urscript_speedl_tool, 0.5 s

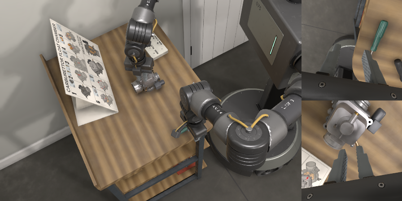R -167 1078 727, -1 100 -2, 98 0 -22, 18. L 32 1101 470, 0 100 0, -47 0 89, 40. Base. Camera 1989, -10 86 49, 99 12 0

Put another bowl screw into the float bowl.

speedl(in_tool([0.248, 0.012, -0.039, 0.00, 0.02, -1.60]), a=5) # right
rq_move(209) # right
speedl(in_tool([0.000, 0.000, 0.000, 0.00, 0.00, 0.00]), a=5) # left
rq_move(163) # left
set_base([0.000, 0.000, 0.000])
